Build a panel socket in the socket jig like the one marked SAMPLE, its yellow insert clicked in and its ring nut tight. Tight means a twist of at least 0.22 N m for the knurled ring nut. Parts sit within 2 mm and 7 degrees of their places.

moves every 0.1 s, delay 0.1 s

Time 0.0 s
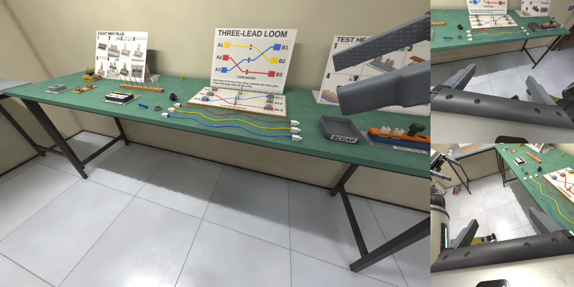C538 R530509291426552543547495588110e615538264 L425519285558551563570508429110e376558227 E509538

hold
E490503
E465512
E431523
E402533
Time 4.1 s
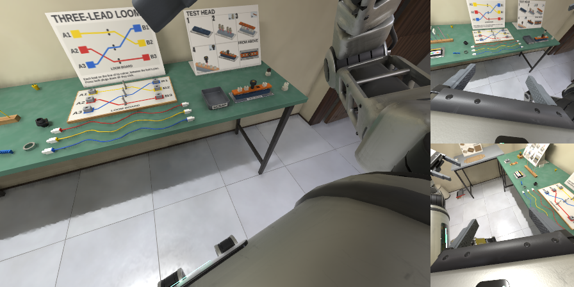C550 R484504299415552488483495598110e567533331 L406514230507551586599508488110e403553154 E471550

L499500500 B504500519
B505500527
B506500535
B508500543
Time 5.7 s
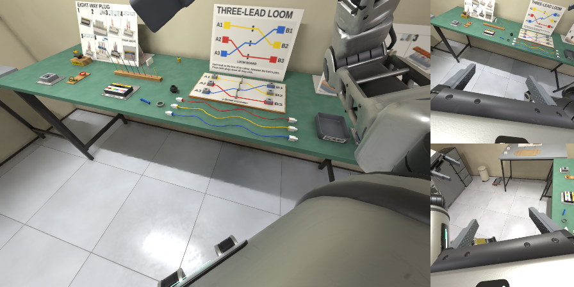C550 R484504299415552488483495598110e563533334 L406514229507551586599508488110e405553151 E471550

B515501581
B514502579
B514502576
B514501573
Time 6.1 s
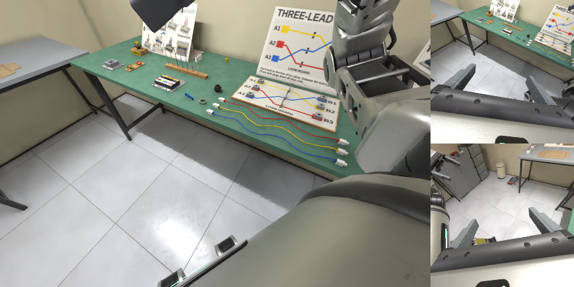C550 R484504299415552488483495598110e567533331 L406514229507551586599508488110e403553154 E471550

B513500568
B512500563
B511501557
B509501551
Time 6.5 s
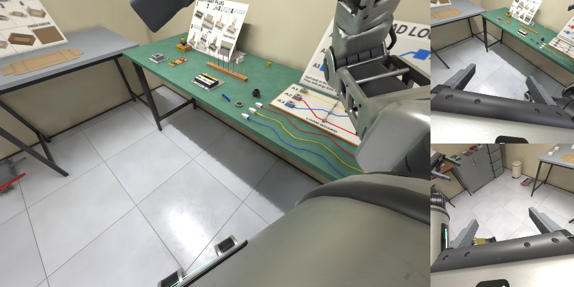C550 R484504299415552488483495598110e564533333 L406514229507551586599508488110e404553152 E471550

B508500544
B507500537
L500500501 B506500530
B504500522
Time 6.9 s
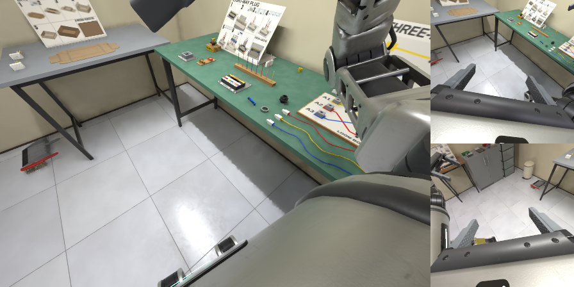C550 R484504299415552488483495598110e566533332 L406514229507551586599508488110e404553153 E471550

R501500500 B502500514
L501499501
B503500501
B509500500
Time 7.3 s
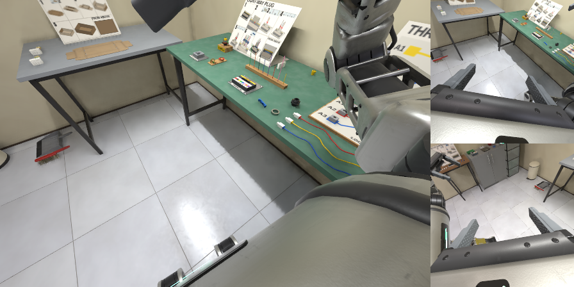C550 R484504299415552488483495598110e567533331 L406514230507551586599508488110e403553154 E471550

B517500500
L499501501 B524500500
B531500500
B537500500
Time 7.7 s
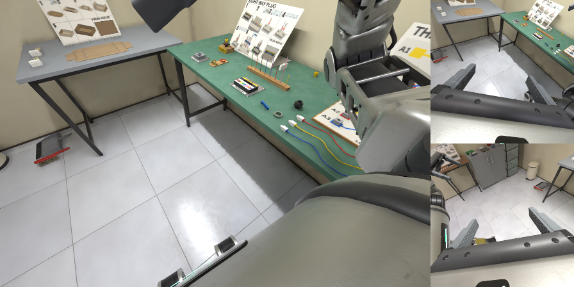C550 R484504299415552488483495598110e566533333 L406514230507551586599508488110e402553156 E471550

B543500500
B549500500
B554500500
B558500500
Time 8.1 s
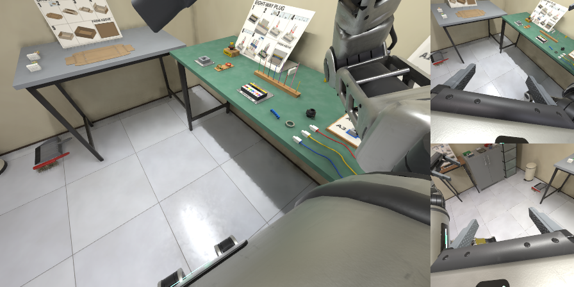C550 R484504299415552488483495598110e566533334 L406514230507551586599508488110e402553157 E471550

B562500500
B565500500
B568500499
B571500499
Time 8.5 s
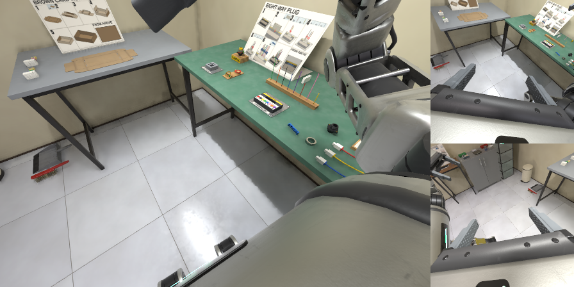C550 R484504299415552488483495598110e566533334 L406514230507551586599508488110e401553157 E471550

B572500500
B573500500
B572500500
B572500500
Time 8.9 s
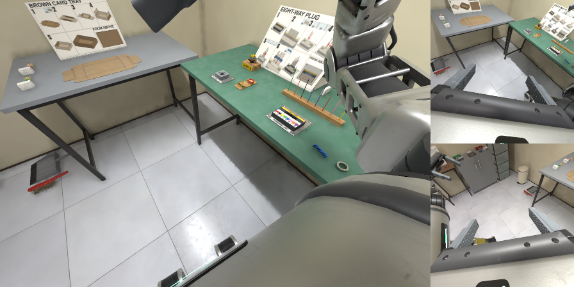C550 R484504299415552488483495598110e565533335 L406514230507551586599508488110e401553157 E471550

B570500500
B568500500
B565500500
B562500499
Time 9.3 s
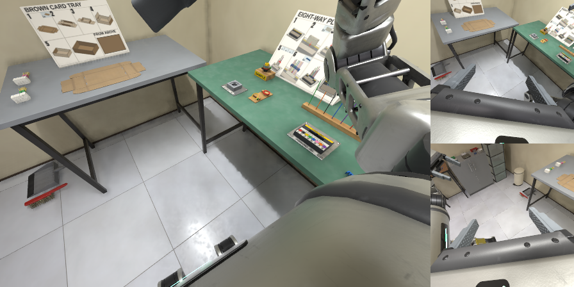C550 R484504299415552488483495598110e567533331 L406514230507551586599508488110e403553154 E471550

B558500499
B553500500
B548500500
B542500500
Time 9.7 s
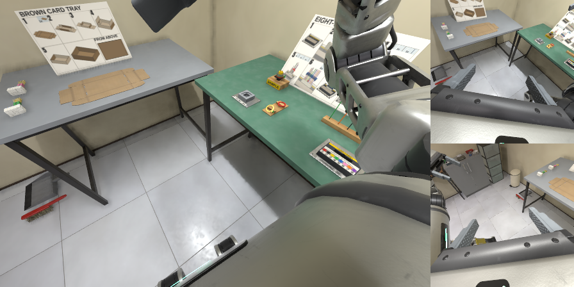C550 R484504299415552488483495598110e566533333 L406514230507551586599508488110e402553156 E471550

B536500500
B529500500
B523500500
B516500500
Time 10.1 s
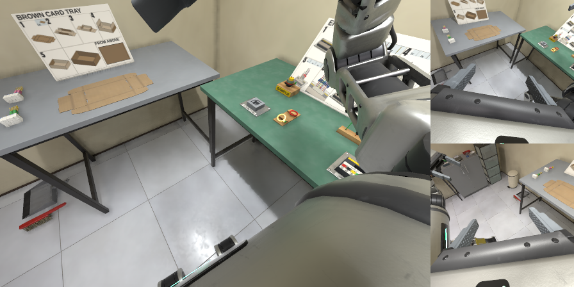C550 R484504299415552488483495598110e567533332 L406515230507551586599508488110e403553155 E471550

B509500500
hold
hold
hold
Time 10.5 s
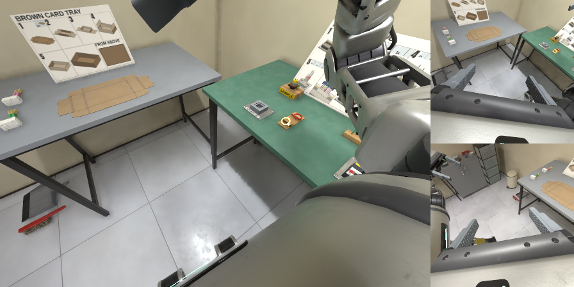C550 R484504299415552488483495598110e567533331 L406514230507551586599508488110e403553154 E471550

hold
hold
B501500498
B503500493
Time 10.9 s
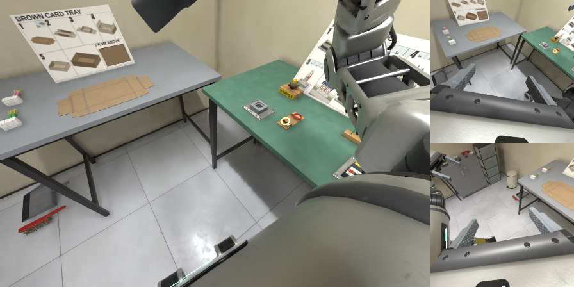C550 R484504299415552488483495598110e567533331 L406514230507551586599508488110e403553154 E471550

B508500485
B513500476
B517499468
L500500501 B521499460
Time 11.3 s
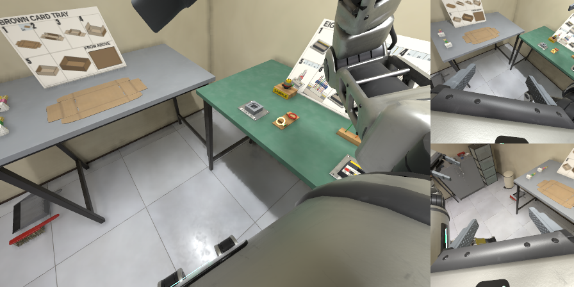C550 R484504299415552488483495598110e567533331 L406515230507551586599508488110e403553154 E471550

R501500500 B525499453
B528499446
B532498440
L500500501 B535498434
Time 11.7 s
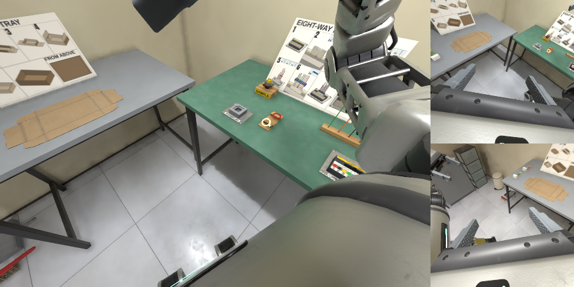C550 R484504299415552488483495598110e567533331 L406514230507551586599508488110e403553154 E471550

L500500502 B537498429
R500500501 B539497425
B540497422
B542497419
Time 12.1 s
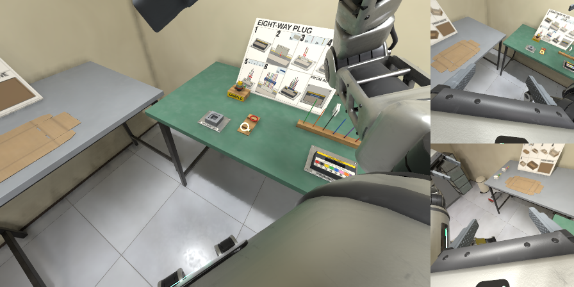C550 R484504299415552488483495598110e568533331 L406514230507551586599508488110e403553154 E471550

B543497418
B543496417
B543496417
B542497418
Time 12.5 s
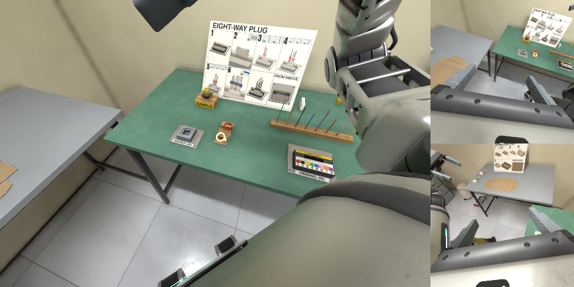C550 R484504299415552488483495598110e565533331 L406514230507551586599508488110e406553149 E471550

B541497421
B540497424
B538498428
B535498432
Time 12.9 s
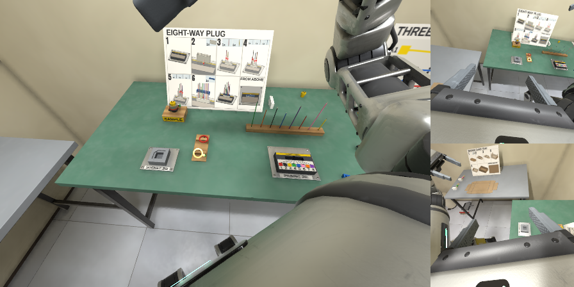C550 R484504299415552488483495598110e566533331 L406514230507551586599508488110e406552149 E471550

B532498437
B529498443
B526499450
L500500499 B523499457
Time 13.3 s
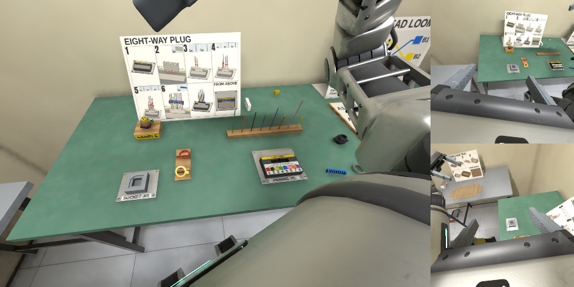C550 R484504299415552488483495598110e566533331 L406514230507551586599508488110e405552151 E471550

B519500464
B514500473
R500500499 B510500481
L500500498 B505500490
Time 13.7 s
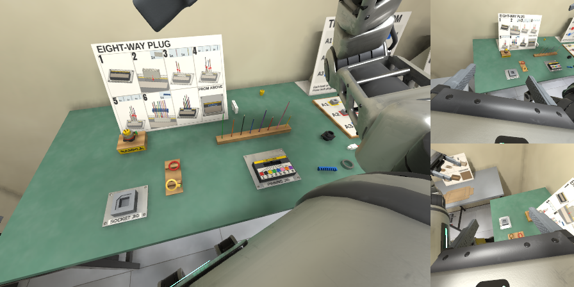C550 R484504299415552488483495598110e567533331 L406515230507551586599508488110e404553153 E471550

hold
R499500499
hold
hold
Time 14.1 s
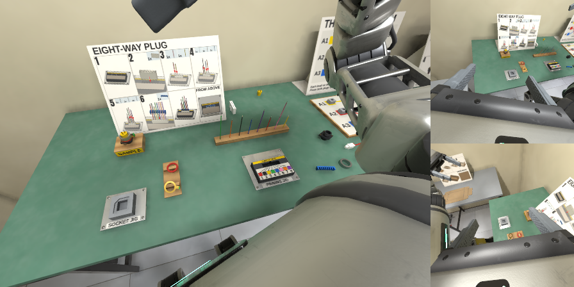C550 R484504299415552488483495598110e567533331 L406515230507551586599508488110e403553154 E471550

hold
hold
R507500500500500500497
R515500500500500500489
R529500500
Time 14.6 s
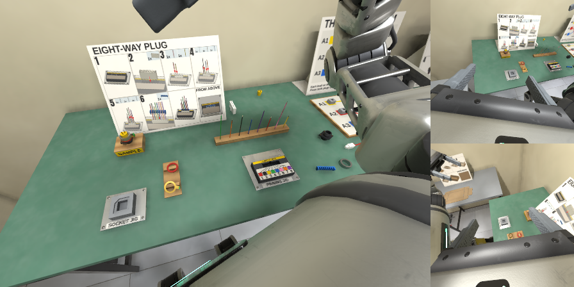C550 R486504299415552488483495598099e570533330 L406515230507551586599508488110e403553154 E471550

R541498501500501500488
R552497503
R559496504500502499488e538512477
R563496508500505498500e530514479
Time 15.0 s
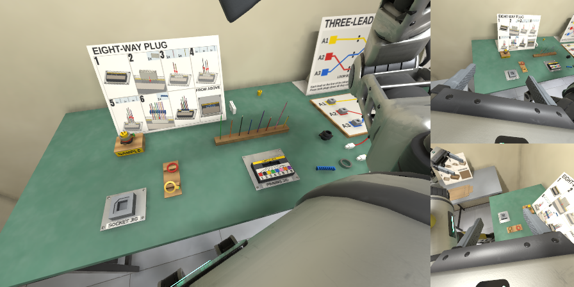C550 R508503300415551490485495599075e586538322 L406515230507551586599508488110e403553154 E471550

R563497512500507498489e523513481
R562499518499511497500e527509476
R561501523499516496489e531504471
R556502525499520494500e528500473
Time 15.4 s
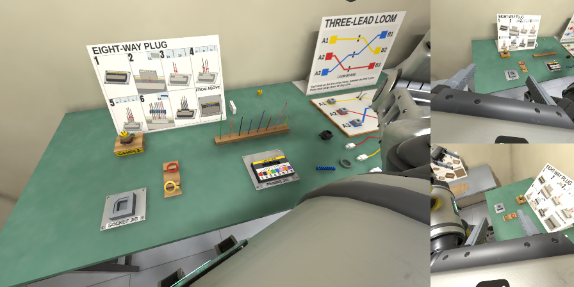C550 R532502306415553500498496600053e597543312 L406515230507551586599508488110e403553154 E471550

R551502527498523494494e524496475
R543503526498524495500e523496473
R533506521498522495500e521498473
R526508518498520495500e518498474
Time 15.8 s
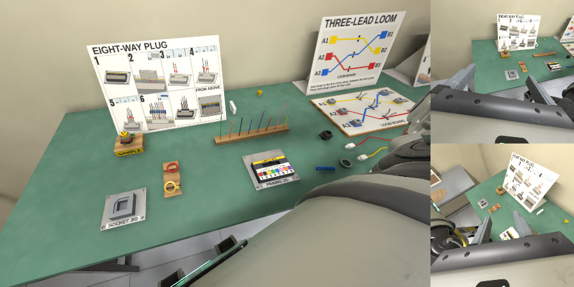C550 R552503317423559526530497595047e607542301 L406514230507551586599508488110e403553154 E471550

R524508517498519496500e515499476
R525510518497521496500e512501479
R528515520496526496503e510503479
R529520522495530496500e510506476
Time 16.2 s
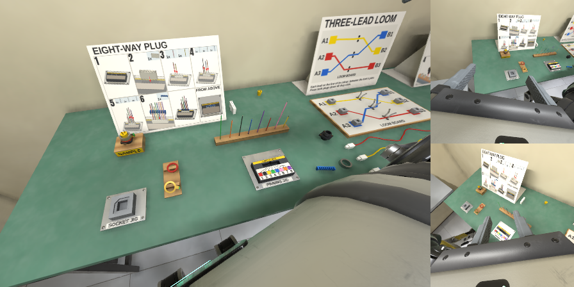C550 R563507324438565544557499582047e612542291 L406515230507551586599508488110e403553154 E471550

R532526523494535495495e508507477
R534533524493540495494e508509474
R533540523492540496500e509508467
R531546519492538497500e507508467
